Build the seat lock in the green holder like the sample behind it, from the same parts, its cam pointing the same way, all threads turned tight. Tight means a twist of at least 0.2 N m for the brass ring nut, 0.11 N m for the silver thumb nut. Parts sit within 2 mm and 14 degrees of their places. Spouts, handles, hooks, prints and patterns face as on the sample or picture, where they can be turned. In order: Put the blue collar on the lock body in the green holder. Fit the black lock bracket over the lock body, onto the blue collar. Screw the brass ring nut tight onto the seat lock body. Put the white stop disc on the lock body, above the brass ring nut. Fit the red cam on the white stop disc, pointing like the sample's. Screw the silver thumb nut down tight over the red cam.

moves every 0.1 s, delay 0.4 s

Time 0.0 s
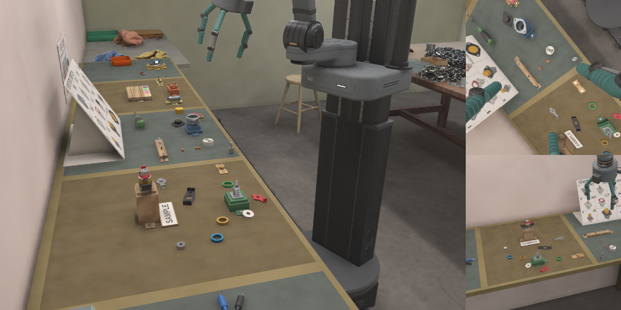C523 R488558571473595515593522530128e549480601

hold
B502504500
B506513500
B512526500
B517538500
B521547500
B524552500
B525555500
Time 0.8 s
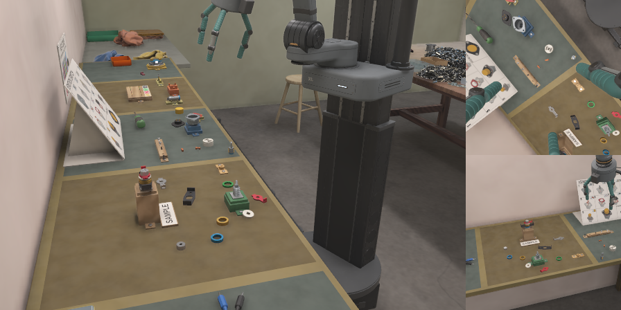C523 R488558568473595514593522530128e550480599

B524553499
B522548499
B518540500
B511523500
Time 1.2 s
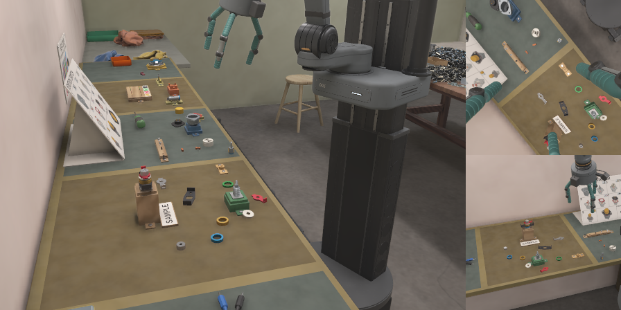C523 R495558545473595514593522530128e555480579

hold
hold
hold
hold
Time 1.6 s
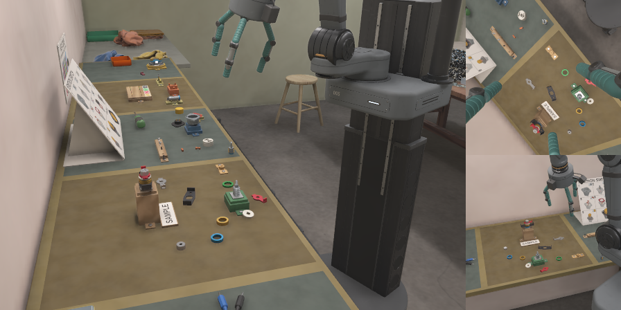C523 R501558523473595515593522530128e562480556

hold
hold
hold
hold
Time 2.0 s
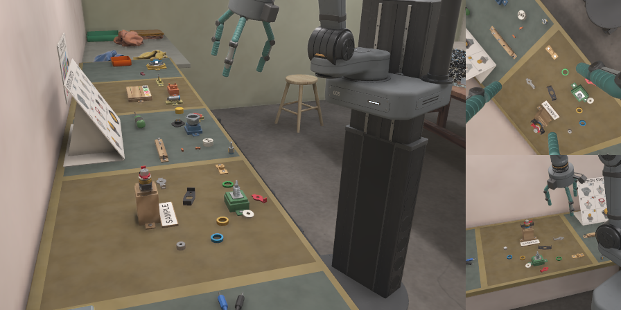C523 R500558525473595514593522530128e562480554

hold
R499505493500499499460
R498511487499499498460
R497518477499498498460
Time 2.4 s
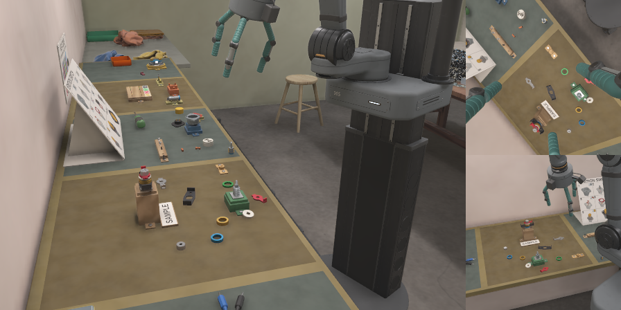C523 R500558524473595515593522530128e562480554

R496525468499497497460
R495530461499497496460
R494533458498497496460
R494533457498497496460
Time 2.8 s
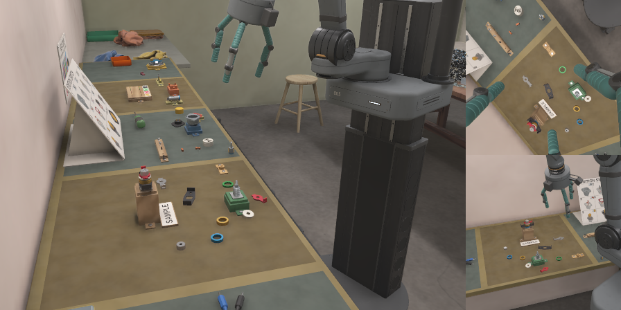C523 R500561520475596514593520531118e560481552

R494533457497496496460
R495533457497496496460
R494533457497496496500
R494533457497496496500
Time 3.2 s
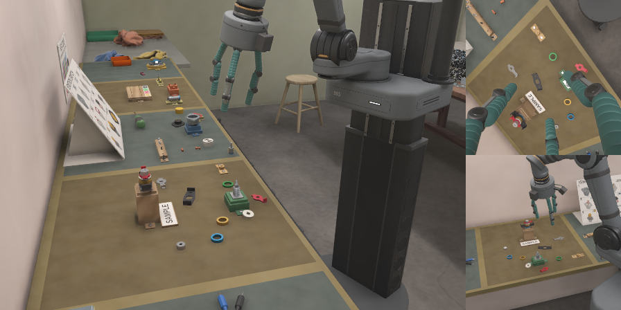C523 R497574503480597512593515535082e551485539

R494533457496496496500
R494533457496496496500
R493533457497496496500
R493534458497497496500
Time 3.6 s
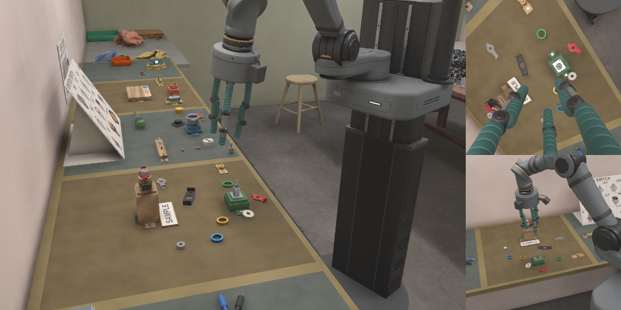C523 R495589484486599509591509540046e542496523

R494535461497497497500
R495535468496497498500
R496534476496497498500
R496529486497498498500
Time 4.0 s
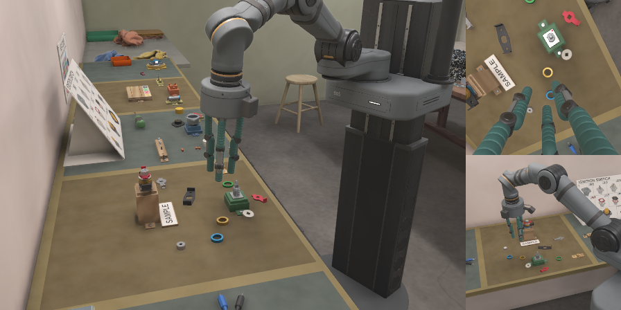C523 R493604466493600505590504544038e534514509

R497525493498498498500
R498518497
R499511499499499499500
R500505499
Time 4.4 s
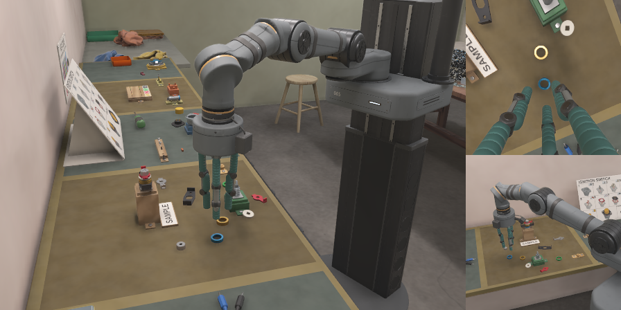C523 R492619454498600501588502548038e530537499

hold
hold
R499499499
hold
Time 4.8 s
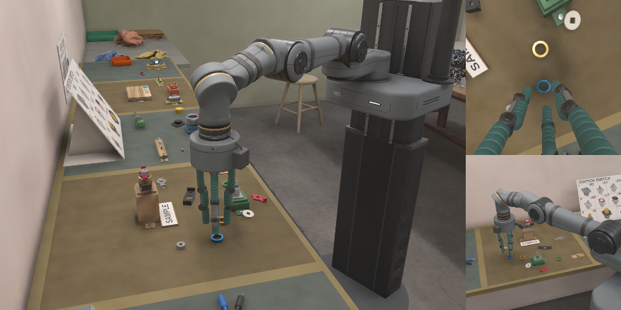C523 R491626453500600500587501549038e529548499

hold
R500504501
R501508501
R501511502
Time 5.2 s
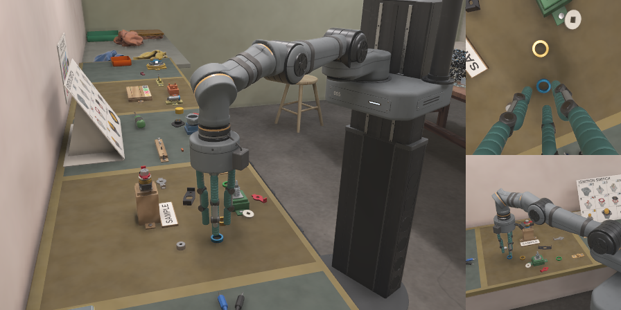C523 R491626453499600499587501550038e529549499

R501513502
R500512501500501500500
R499511500
R499509500
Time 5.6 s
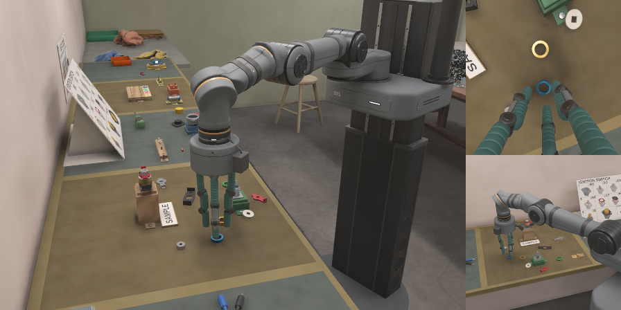C523 R491628453500600500587500549038e529550499

R500506500
R500503500
hold
hold
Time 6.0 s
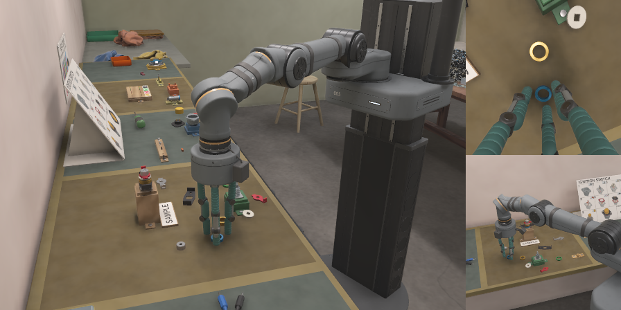C523 R491633454500600500587500549038e529551499

R500500500500500500484
hold
hold
hold
hold
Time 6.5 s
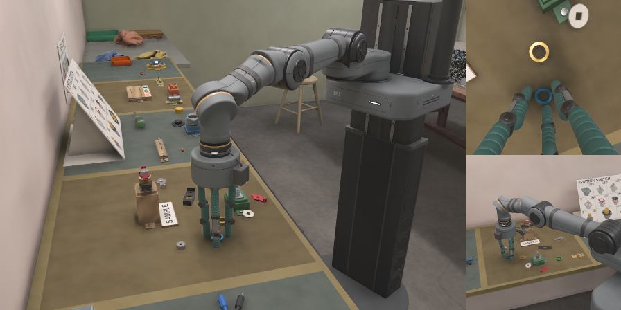C523 R491635454500600500587500549038e529553499

hold
R500500500500500500494
hold
hold
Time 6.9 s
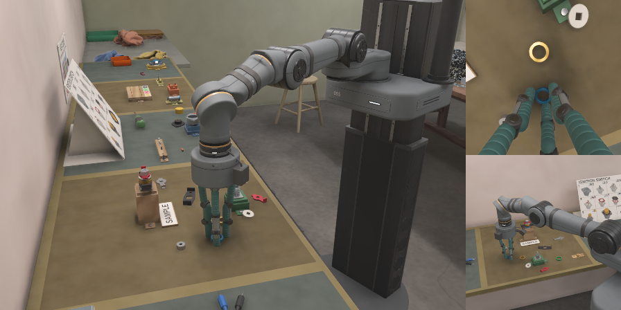C523 R491635454500600500587500549027e529552499

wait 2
R500494500
R500487502
R502480508500499500500e495464510
R504475515500498500500
R507474525500497499500
R511475534500495499500
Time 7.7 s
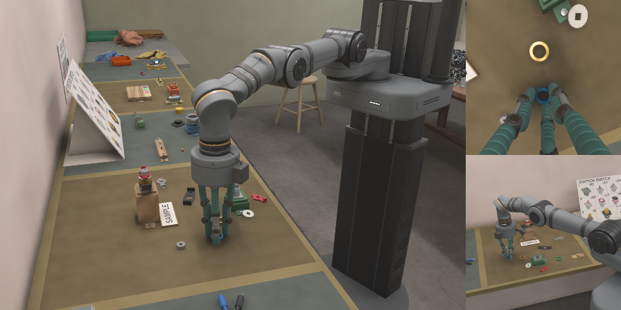C523 R491633454500600500587500549027e529552499

R514478541501494499500
R515481545501493499500
R513485543501493499500
R512488539501493498500
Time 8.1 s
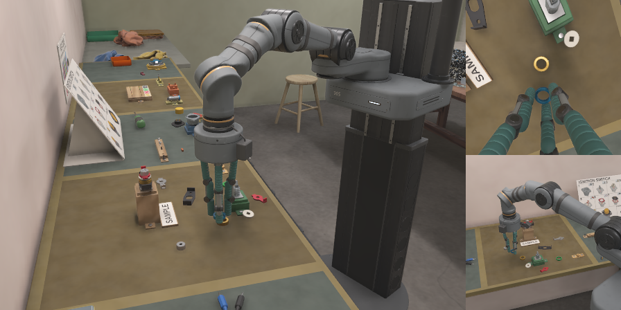C523 R493623461499600499585501552027e527533505

R511492533502493498500
R509497528502493499500
R507502521501494499500
R504506513501496499500
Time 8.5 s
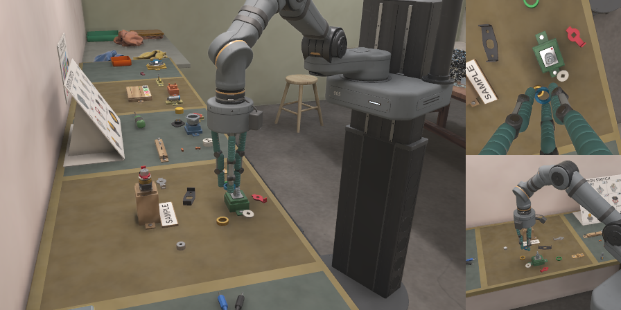C523 R499614479499600499580502561027e529512520

R502506506501498500500
R501504501
R500502500500499500500
hold
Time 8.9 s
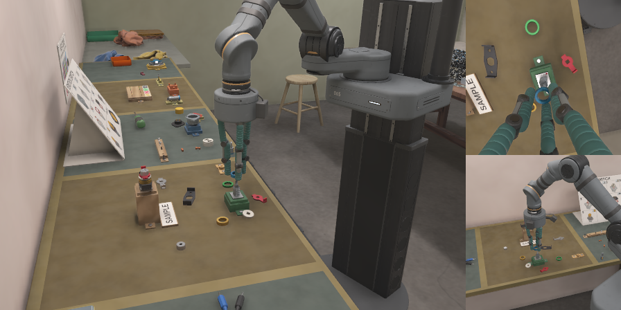C523 R502613490500600500574500568027e531505529

hold
hold
hold
R500503500
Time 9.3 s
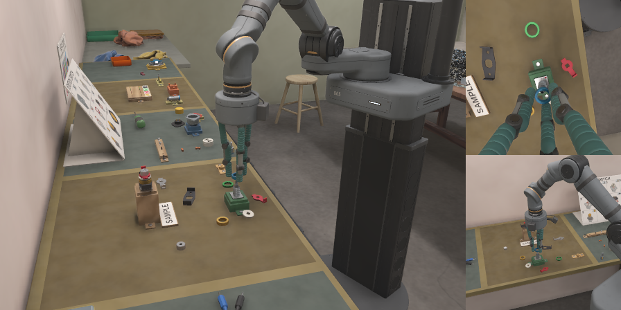C523 R502615491500600500572500569027e531505529

R500506500
R499509499
R499510499
R500511500
R500510500
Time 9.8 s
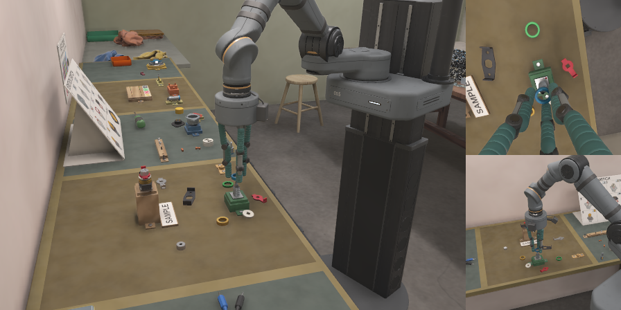C523 R502616491500600500572500569027e530505529

R500510500
R500511500
R500511500
R500510500
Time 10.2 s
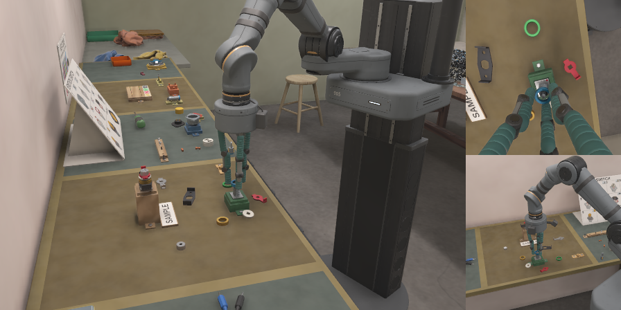C523 R502620491500600500572500569027e529508527

R500507500
R500504500
hold
R500501500
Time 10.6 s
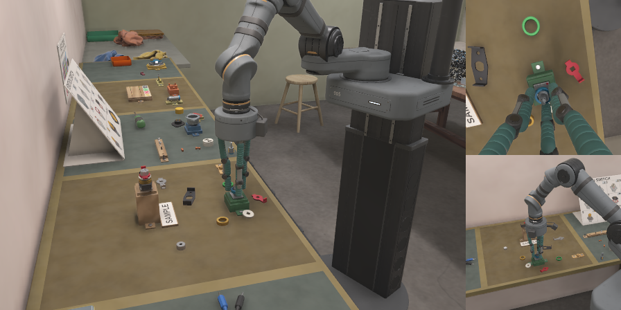C523 R502625491500600500572500569027e528510526

hold
hold
R500500500500500500510
R500500500500500500506
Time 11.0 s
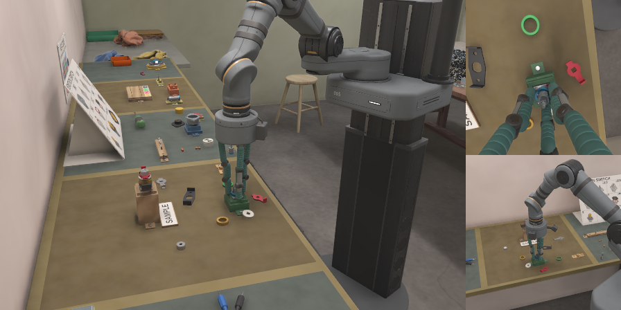C523 R502627491500600500572500569027e527512525

hold
hold
R500499500
R500493500
R500485501500500500519
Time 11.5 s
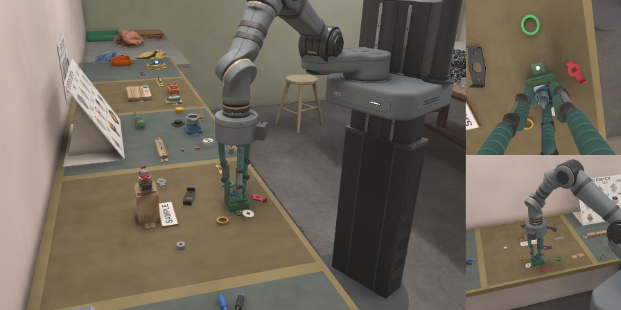C523 R502627491500600500572500569033e527512525

R498472501500499500500
R493465503500497500500
R477474508500496500500
R461491513500495500500
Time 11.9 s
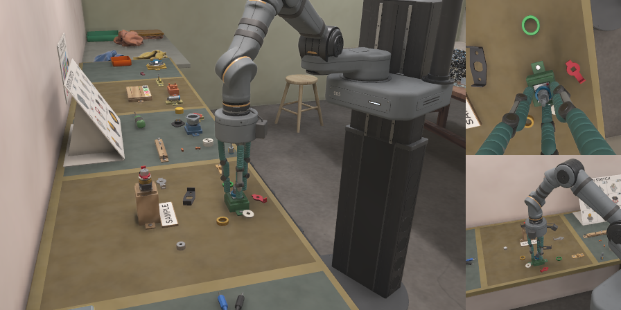C523 R502625491500600500572500569033e528511525

R453507515500494499500
R454516515500493499500
R462521513500493500500
R471523510500493501500
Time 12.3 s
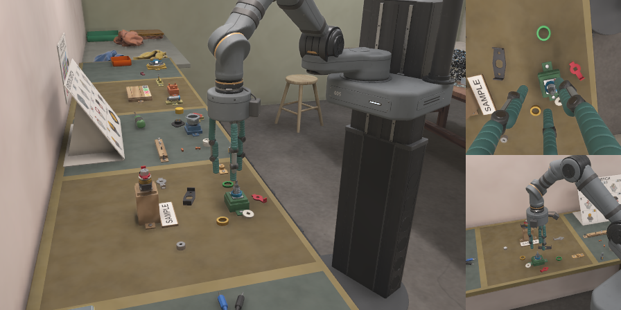C523 R495613493499600500569501573052e528505530

R481523506500493501500
R489521503500494501500
R496516500
R499511499500498501500
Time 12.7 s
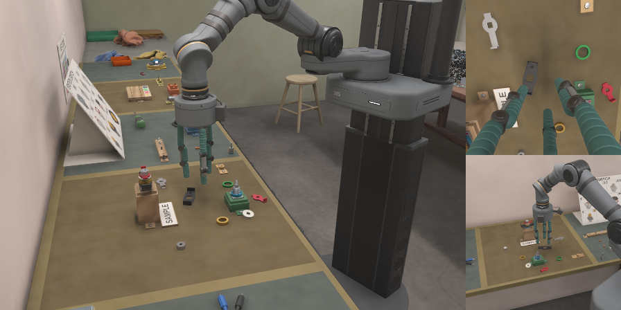C523 R477620500501600500561499579052e516515533

R500505500
hold
R500500500
hold
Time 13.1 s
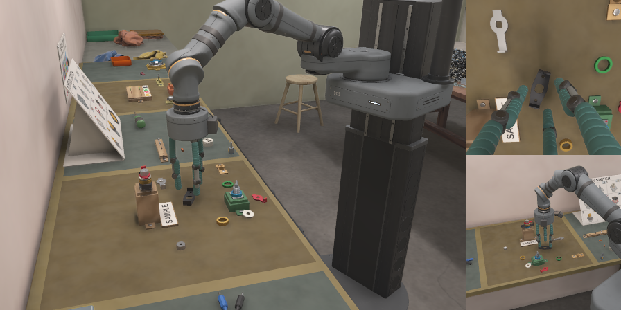C523 R473628501501600500555499583052e512523532

hold
R500503499
R499507499
R499510499
R499510499499500500500
R500508500
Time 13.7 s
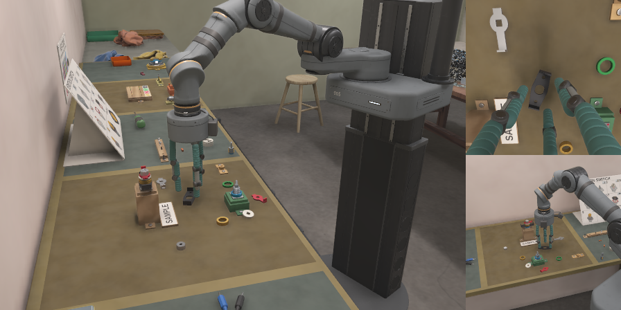C523 R473629501500600500554500584052e512523532

R500506501
hold
hold
R500500499500500501484
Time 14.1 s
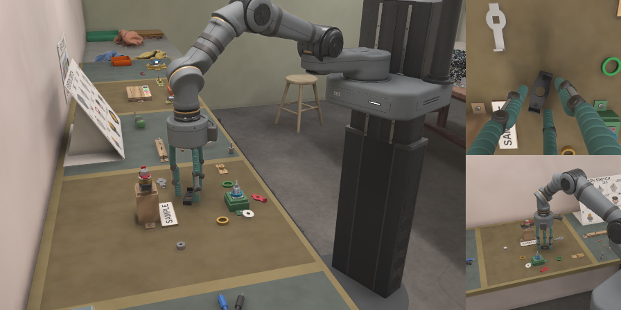C523 R473633500500600500554500584052e511526531

hold
R500500500
hold
hold
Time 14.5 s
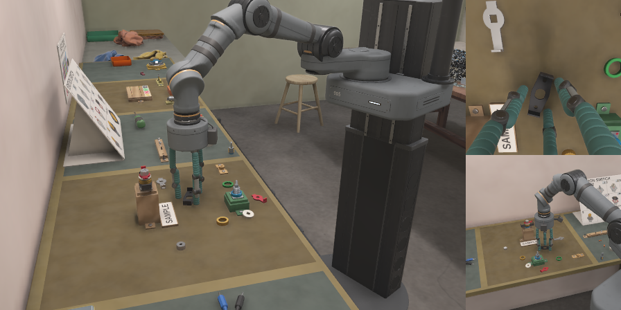C523 R473635501500600500554500584052e510527531

hold
R500500500500500500494
hold
hold
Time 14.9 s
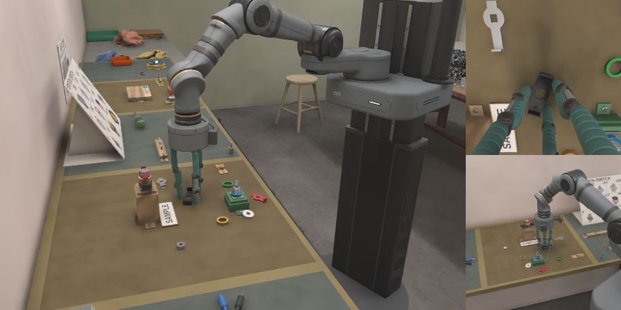C523 R473635500499600500554501584041e511527531

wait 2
R500492500
R501483500
R506470499500498500500
R513462497500495500500
R527464492501492499500
R540472489501491499500
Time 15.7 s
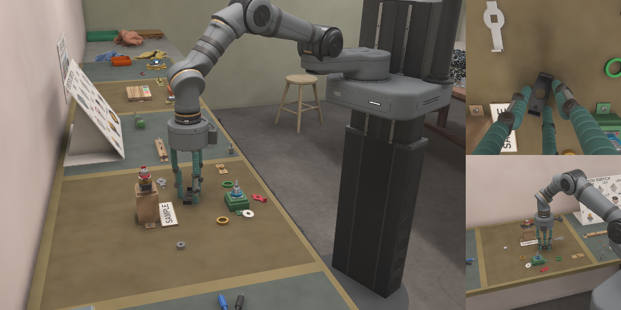C523 R473633500499600500554501584040e511526531

R545481486501490500500
R544488487500489499500
R538494489500489499500
R530499492500490499500
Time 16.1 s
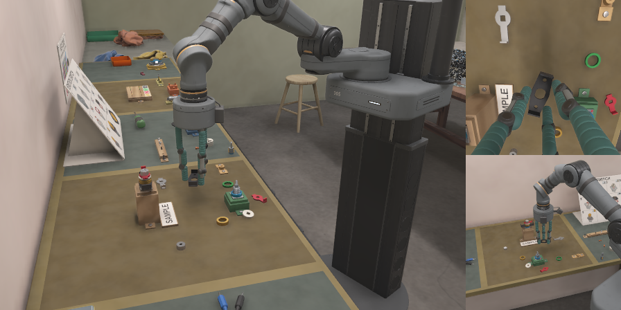C523 R479619499499600499548501587040e517514533

R521505494501492499500e509501498
R512508497500494499500e502505498
R504507499
hold
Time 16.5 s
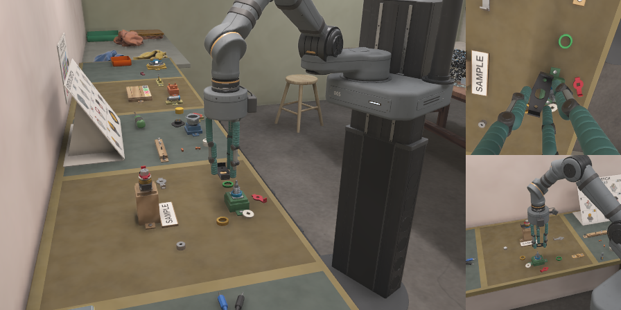C523 R497613493499600499534501594040e528505531

hold
R500500500
hold
hold
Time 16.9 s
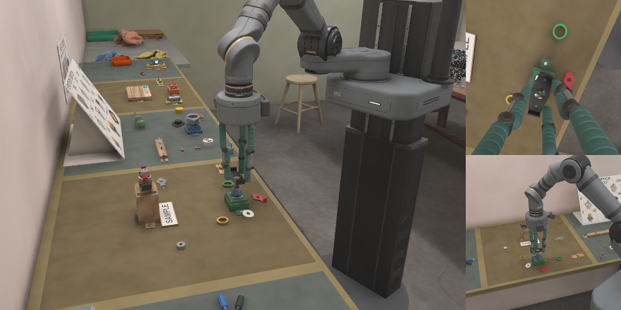C523 R503616491500600500525500597040e531506530

R500502500
R500506500
R501509500
R501510500
R500510500
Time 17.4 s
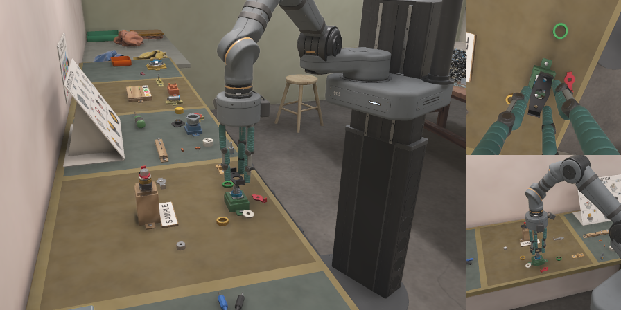C523 R503616491500600499525501597040e531506530

R500510500501500500500
R500510500
R500509499500500501500
R500507500
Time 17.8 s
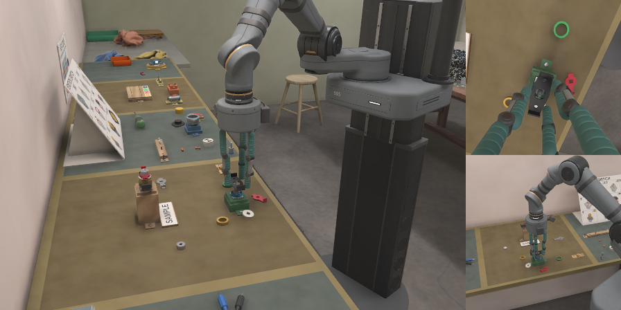C523 R504620491500600499525500597040e530507529

R500504501
R500502500
hold
hold
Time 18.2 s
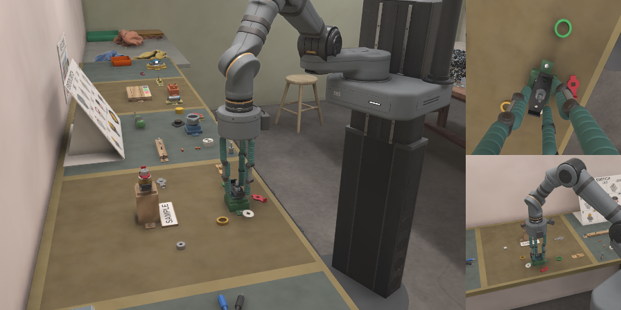C523 R504624491499600500525500597040e529510527

hold
R500500500500500500510
R500500500500500500506
hold
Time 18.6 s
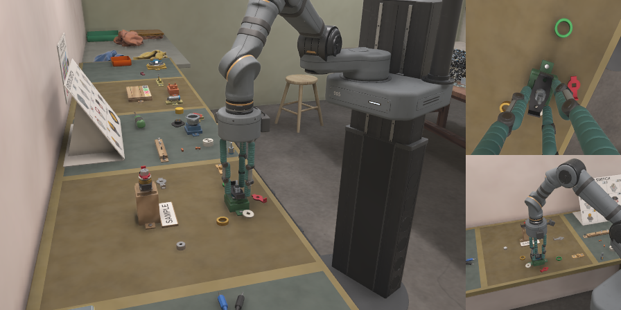C523 R504625491499600500525500597040e529511527

hold
R500497500
R500491500
R499481499500499500492
R498470497500498500500
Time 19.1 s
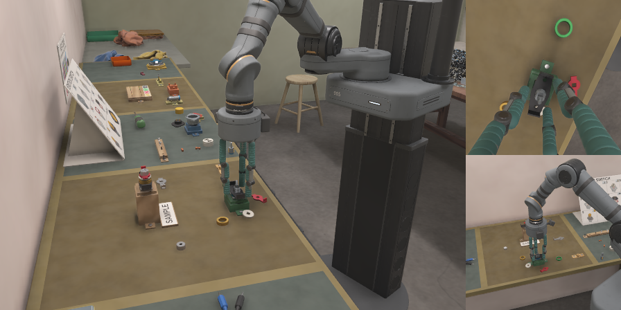C523 R504625491499600500525500597047e529511527

R494470487500497500500
R487482471501495500500
R482500460501493499500
R481516459500493500500
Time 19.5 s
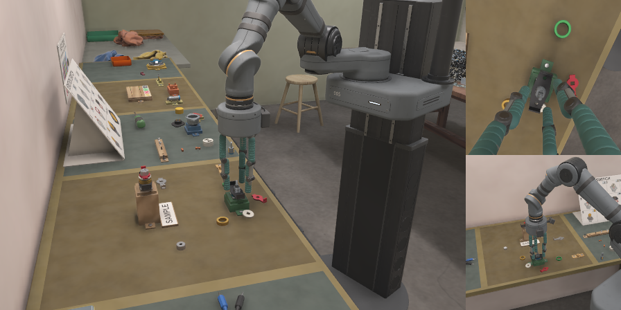C523 R503621491499600500525500597043e530508528

R484525469500493500500
R491529482500492500500
R495530491499492501500
R498527497499493501500
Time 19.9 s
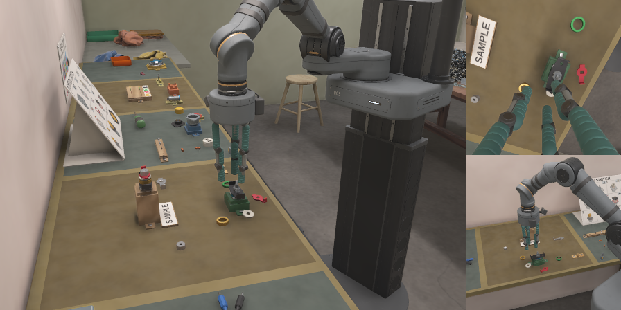C523 R499612480500600500518500598039e529511522

R499520499499495501500
R500513500499497501500
R500507500
R500503500500499500500
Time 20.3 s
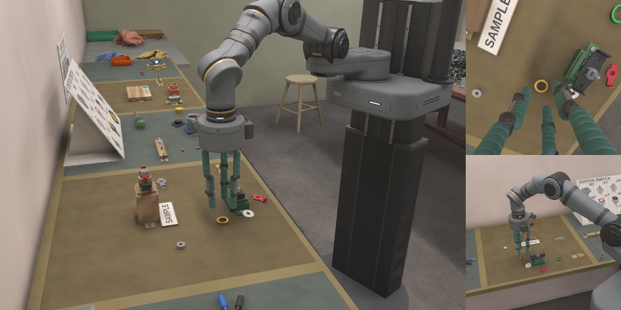C523 R494624471500600501506499600039e526525513

hold
hold
hold
R499504500
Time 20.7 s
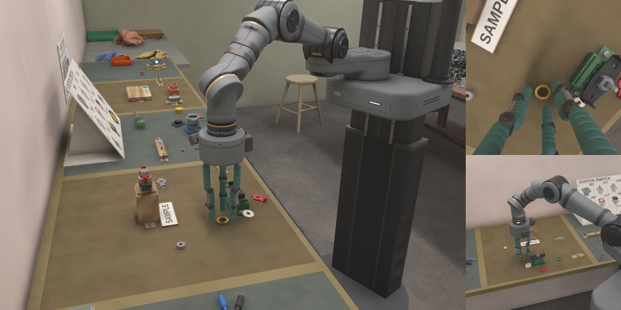C523 R494630471499600500501500600039e525528512

R499508500
R500508500499501500500
R500506500
R500503500
hold
